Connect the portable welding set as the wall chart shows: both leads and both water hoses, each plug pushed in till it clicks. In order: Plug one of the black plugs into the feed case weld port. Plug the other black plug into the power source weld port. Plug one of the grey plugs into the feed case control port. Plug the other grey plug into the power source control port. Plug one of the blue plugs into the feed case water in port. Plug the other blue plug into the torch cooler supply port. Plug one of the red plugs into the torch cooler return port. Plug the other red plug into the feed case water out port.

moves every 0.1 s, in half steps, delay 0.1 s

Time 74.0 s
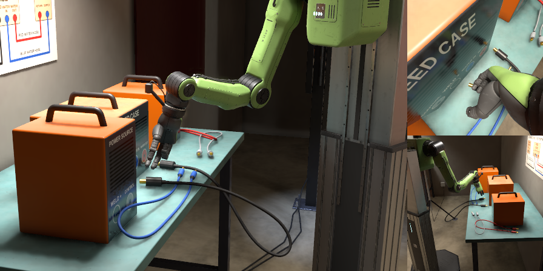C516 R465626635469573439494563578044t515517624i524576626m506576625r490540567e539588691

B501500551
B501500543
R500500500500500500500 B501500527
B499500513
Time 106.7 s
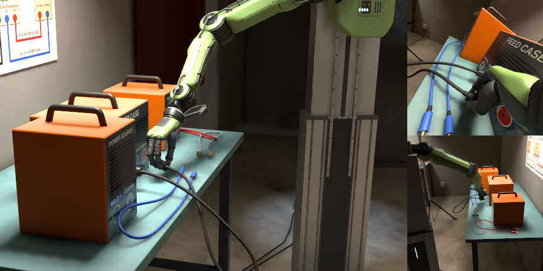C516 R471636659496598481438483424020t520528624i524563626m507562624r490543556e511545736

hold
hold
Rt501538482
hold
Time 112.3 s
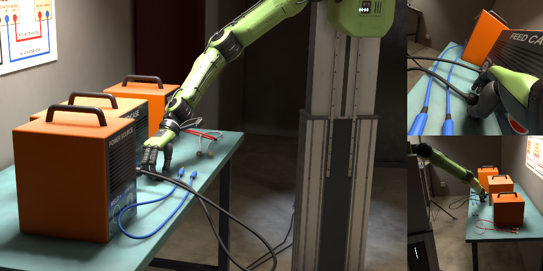C516 R468643654495596471442474423039t515520624i524575626m507575625r490540564e519558731

hold
hold
hold
R497492504502500498500
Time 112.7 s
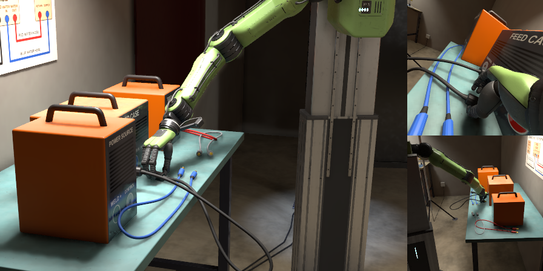C516 R468643654495596471442474423040t515520624i524575626m507575625r490540566e519558731

R493474507504500499500t500493502
R492454509511504498500t499499501
R500440510516508499500t499504500
R516440511520510499500t500506499
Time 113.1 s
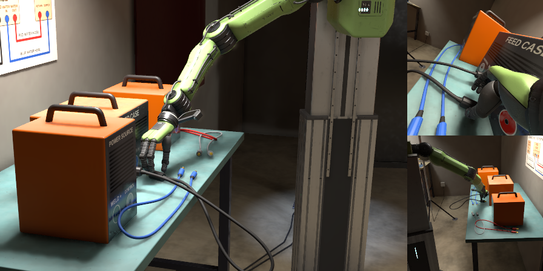C516 R467636656496597476440478423045t515514625i524575626m507575625r490540566e515551733

R535448510522512502500t500504499
R541464509518512503500
R539478509514508502500
R525490508508504501500
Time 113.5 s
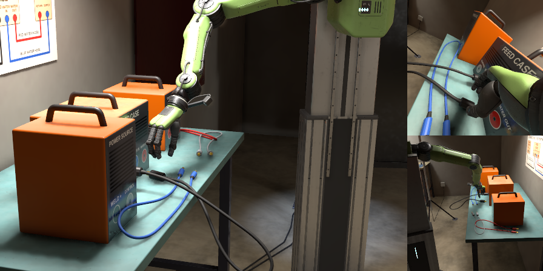C516 R473627658493599490434488426040t515519624i524575626m507575625r490540566e505531732

hold
R502498502
hold
R502498500500500500500t500501500i500499500m500499500
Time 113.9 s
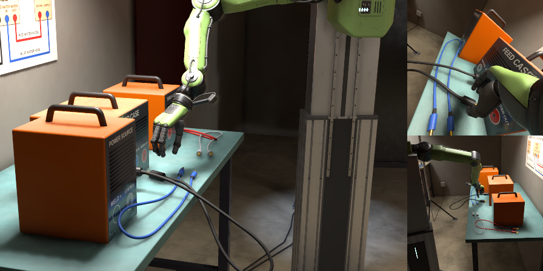C516 R475626659492599492433489426040t515519624i524575626m507575625r490540566e504526729

R510502500496510499500t500504499i500497499m499498499
R520506501490524496500t500501500i500499500m500499500
R532508503483536493500
R540506503479546490500
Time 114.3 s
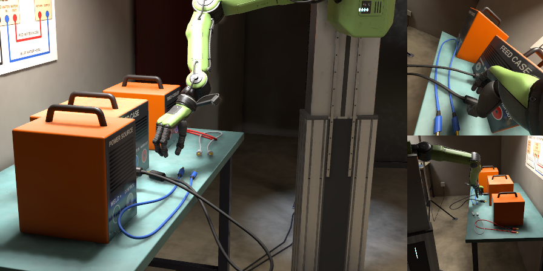C516 R478627659493599489425487435037t515521624i524573625m506573625r490540566e504528730

R542504503479550490500
R542502503479552490500
R542502503479552490500
R542500503479552490500
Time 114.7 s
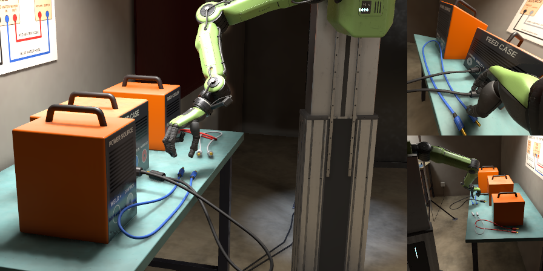C516 R487628659493597476406486468038t515520624i524573626m507573625r490540566e508537736

R542498505479552490500
R541496507481552491500
R543496507481552491500
R547496508484554489500
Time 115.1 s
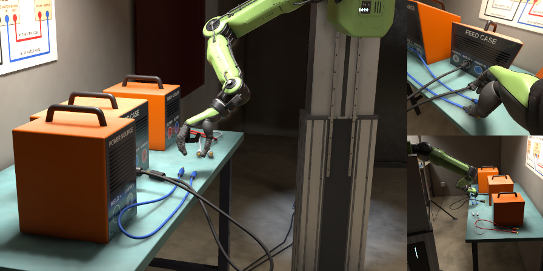C516 R495627660489593465401491508038t515520624i524573626m507573625r490540566e514549739

R551498509486554489500
R556496507488554490500
R560496508488554490500
R563496509490554488500
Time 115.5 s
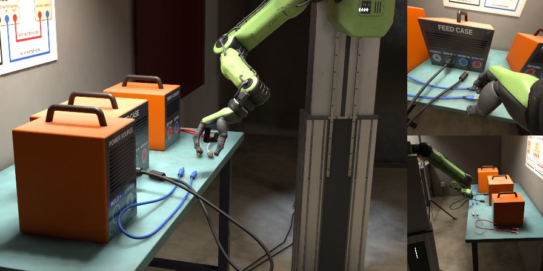C516 R506626662481590461411501547038t515520624i524573626m507573625r490540566e524562739

R560496506494548489500
R548494504497536491500
R530496503499520496500
R512500502500508498500
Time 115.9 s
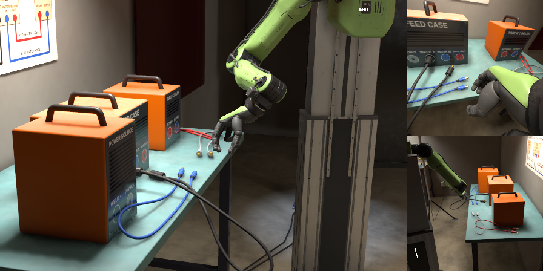C516 R517625663475590464430509571038t515520624i524573626m507573625r490540566e534573734

hold
hold
R500500498
B502500499
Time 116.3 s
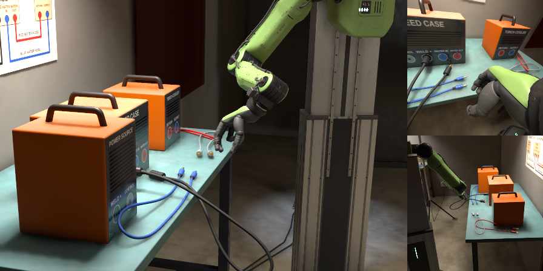C516 R518625663475590465432509572038t515520624i524573626m507573625r490540566e535574733

B508500497
B515500495
B522500492
B529500490
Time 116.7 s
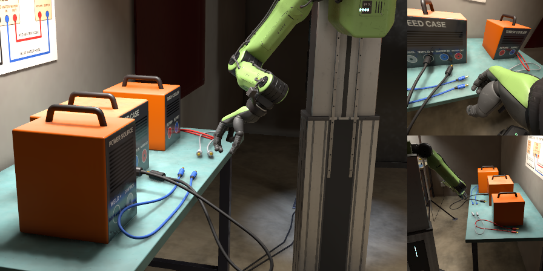C516 R518625660475590465432510573038t515520624i524573626m507573625r490540566e535574730

B536500487
B542499485
B547499482
B553499481
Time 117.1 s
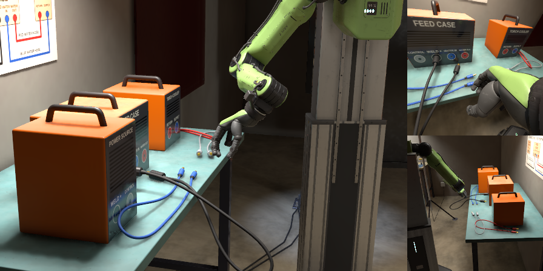C516 R515625649473590466435509576038t515520624i524573626m507573625r490540566e536574719

B558499480
R500500498 B563499478
B567499477
B570498475
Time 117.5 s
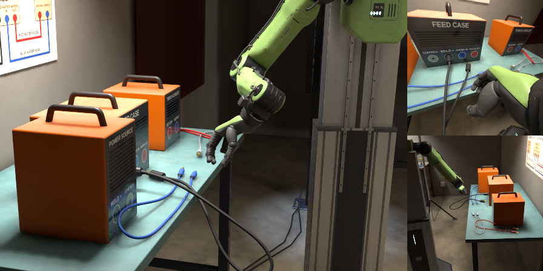C516 R511625631471590467440509579038t515520624i524573626m507573625r490540566e535574701

B572498474
B574498475
B574498475
R500500500 B575498474
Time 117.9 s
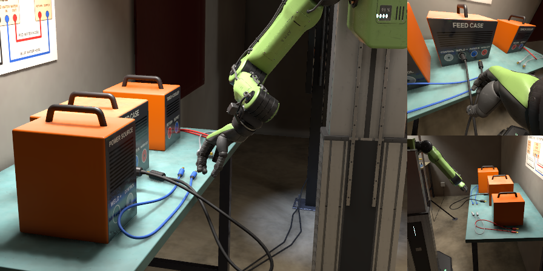C516 R502625607468590470447509584038t515520624i524573626m507573625r490540566e533574672

B574498475
B574498475
B572498475
B570498476
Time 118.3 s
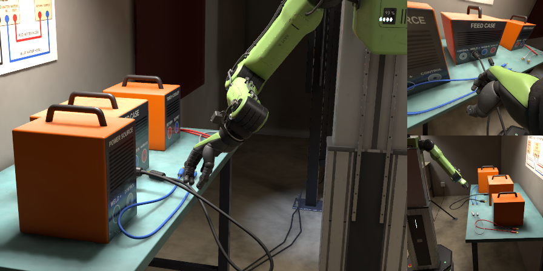C516 R494625588466590472453509588038t515520624i524573626m507573625r490540566e530574654

B566499477
B562499479
B558499480
B553499481
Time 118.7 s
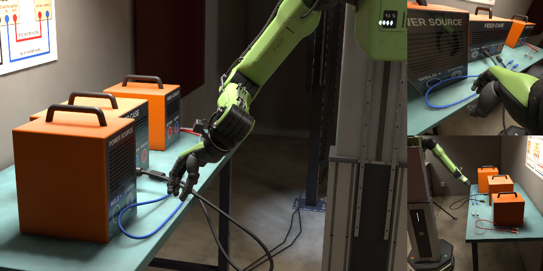C516 R485625570465590475459509591038t515520624i524573626m507573625r490540566e524574633

B548499483
B542499485
B535499488
B529499491
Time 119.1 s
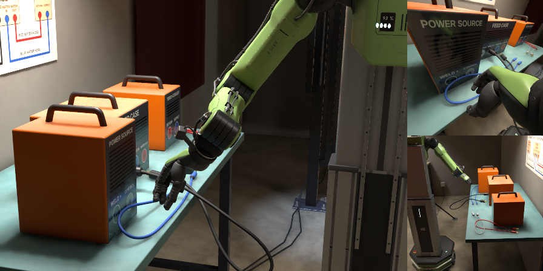C516 R477625558464590477463509593038t515520624i524573626m507573625r490540566e520574618

B522500493
B515500496
B508500497
B502500495
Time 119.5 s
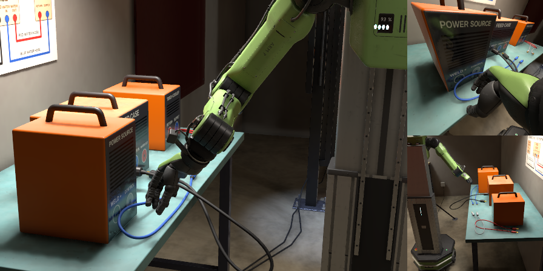C516 R474625552463590477465509593038t515520624i524573626m507573625r490540566e517574610

B499500486
B499500473
B500500460
B500500450
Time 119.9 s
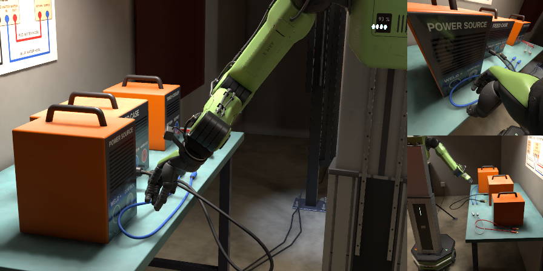C516 R473625559462590479470509595038t515520624i524573626m507573625r490540566e518574613

B500500441
R501500502 B500500433
B500500427
B500500423
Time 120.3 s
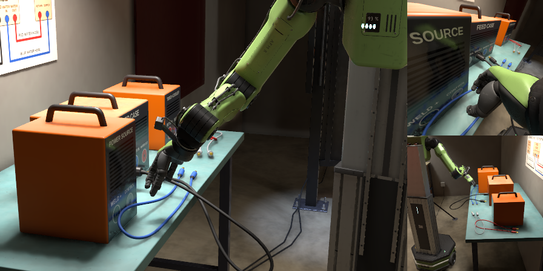C516 R470625584459590486487509599038t515520624i524573626m507573625r490540566e524574628

B500500422
R500500500 B500500422
B500500423
B500500428
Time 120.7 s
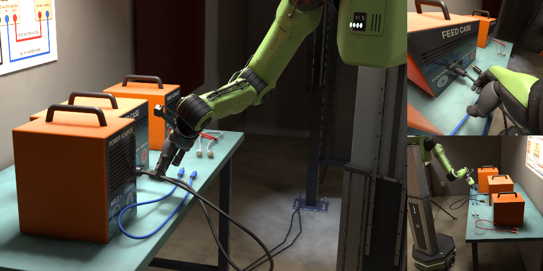C516 R473625615457590496510509599038t515520624i524573626m507573625r490540566e536574646

B500500435
B500500444
B500500453
R500498497 B500500465
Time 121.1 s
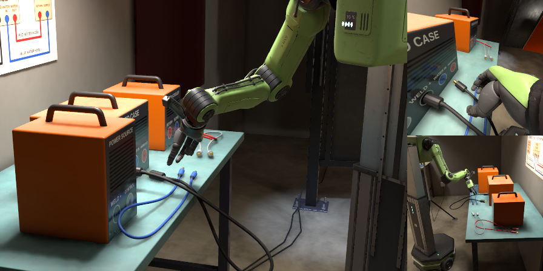C516 R481625639457590504528509596038t515520624i524573626m507573625r490540566e549574658

B500500478
B500500490
R498500499
hold
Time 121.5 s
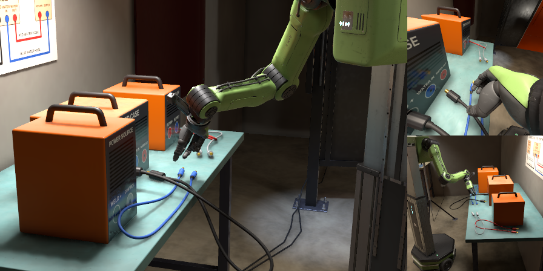C516 R485625646457590506533509594038t515520624i524573626m507573625r490540566e555574662

hold
hold
R497498508502514504500
R493502512504528505500
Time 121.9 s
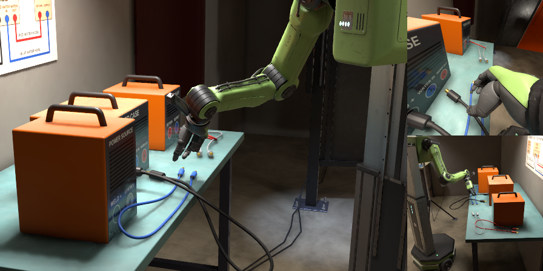C516 R484625646457590507534509594038t515520624i524573626m507573625r490540566e554574662

R488526509501532498500
R486548505500528490500
R492536501500518490500
hold
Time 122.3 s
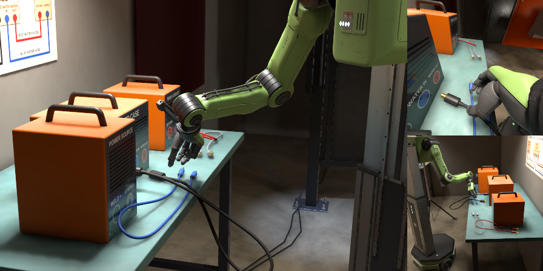C516 R482632648463591517554507584038t515520624i524573626m507573625r490540566e549578654

R502500501
hold
R499502502
R488506506
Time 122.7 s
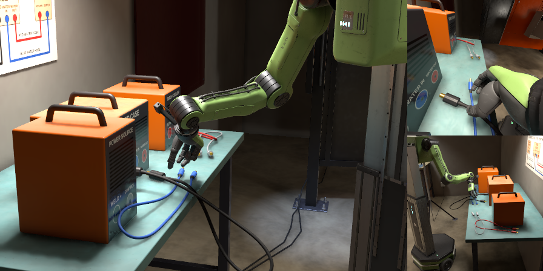C516 R482632648463591517554507584038t515520624i524573626m507573625r490540566e549578654

R476512512501502498500
R465520517
R461526519500502497500
R463532520498504499500
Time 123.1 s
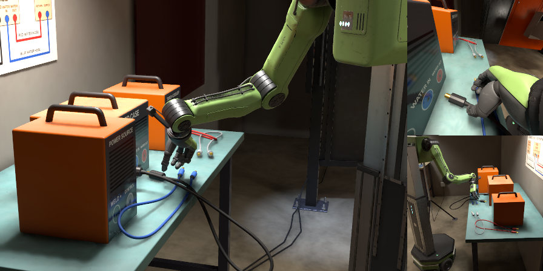C516 R477635651464592517555506583038t515520624i524573626m507573625r490540566e546578652

R467534518497504498500
R479532512
R491526506498500499500
R499516502498500499500
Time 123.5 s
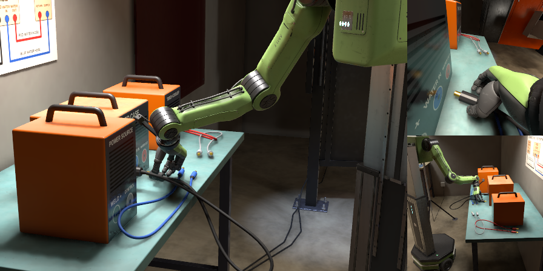C516 R471642654466593517557506582038t515520624i524573626m507573625r490540566e540578648

hold
hold
R500502500t500504500i500495500m499496500
Ri500494500m499495500
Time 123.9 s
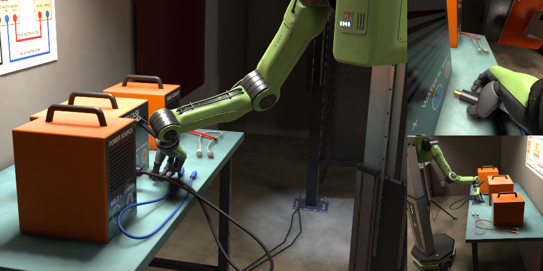C516 R471643655467593516557506582036t515521624i524572626m507572625r490540566e539578647

Rt500504500i500494500
Rt500504500i500494500m500496501
Rt500504500i500494500m500496501
Rt500504500i500494499m500496500
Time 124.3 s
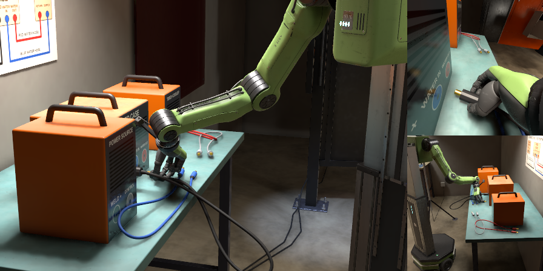C516 R471643655467593516557506582026t515525624i524565626m506567625r490540566e539578647

Rt500499500i500499499m500495500
Rm500495500
Rt501508498i499495499m500498499
Rt502525493i498488497m499493497r500500498
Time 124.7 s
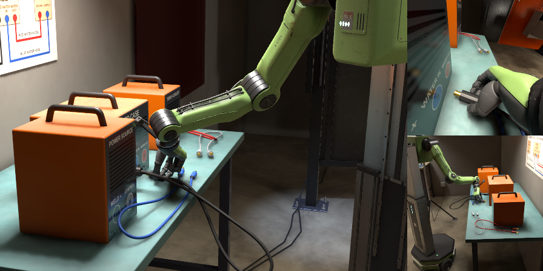C516 R471643655467593516557506582024t515524625i524564625m507563625r490540566e539578647

Rt504537486i497482494m499486493r500500497
Rt504540483i497480492m499483492r500500497
Ri497479492r500500497
Rr500500497
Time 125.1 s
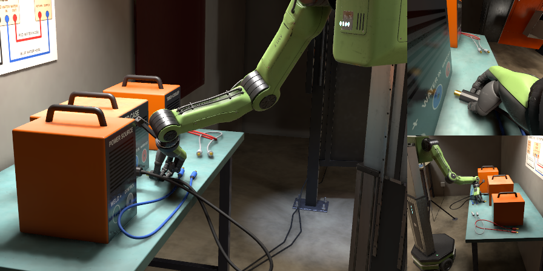C516 R471643655466593516557507582020t515528624i524563625m506563625r490540563e539578647

Rr500500497
Rr500501497
hold
R500494500502500501500r500501498
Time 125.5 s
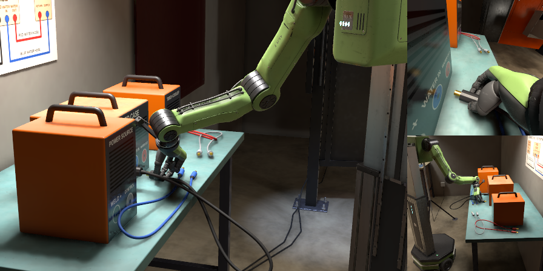C516 R471643655466593516557507582020t515528624i524563626m506563625r490541559e539578647

R500458500506500502500
R500424500509498504500t504535485i496481492r500501498
R501438498t503529489i497484494m499486494
Rt504533487i497482493m499485493r500501499
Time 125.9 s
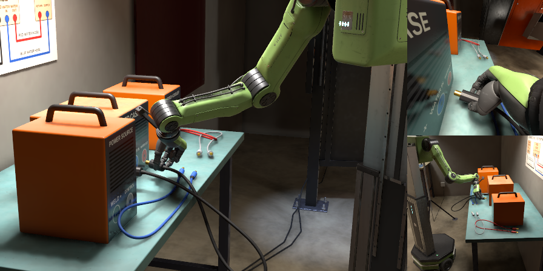C516 R471634655464591520556504582020t515528624i523563625m506563625r490542556e540577650

R498496499501500498500t505537484i497480492m499483492
R498500499t505538483i497479492m499482491
hold
R501492488498492499500
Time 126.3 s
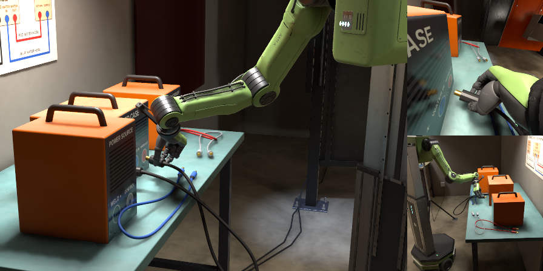C516 R471632655464591520556504583020t515528624i524563625m506563625r490543556e540576651

R501478476496482495500
R503468462495472494500
R504466451494466495500
R508468442491464496500
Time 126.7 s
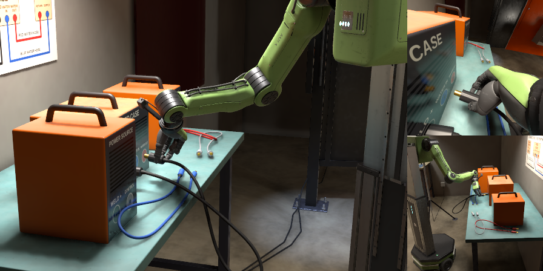C516 R471628649465593513544504590020t515528624i524562626m506563625r490543556e541576652

R512470434489462494500
R514478424485464496500
R514484418482468501500
R510492423480474503500
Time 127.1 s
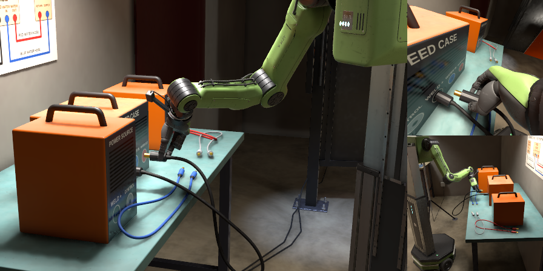C516 R474621632465593493516514598020t514528624i524562625m506563625r490543556e546578652

R507498440483484503500
R505502464490492500500
R502502484
hold
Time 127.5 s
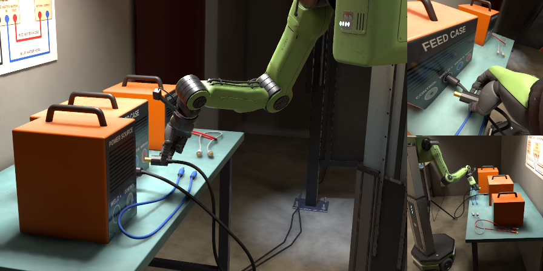C516 R475621623465592484508521598020t513528624i524562625m506564625r490543556e548580650

hold
hold
Rt508538483
hold
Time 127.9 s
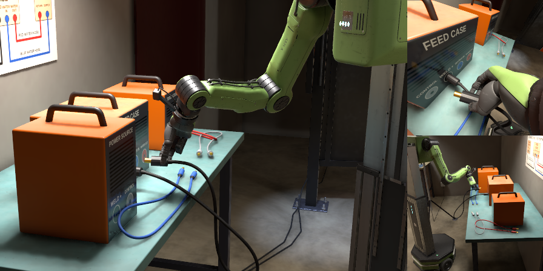C516 R475621623465592483508521597020t513528624i524562625m506564625r490543556e548580650

R502500497
hold
hold
hold
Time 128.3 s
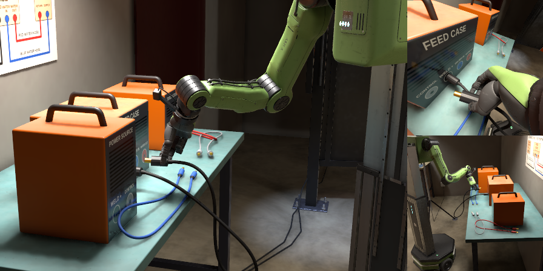C516 R475621623465592483508521597020t513528624i524562625m506563625r490543556e548580650

B499500503
B495500514
B488500533
R502500497t508538483i496479491 B481499551
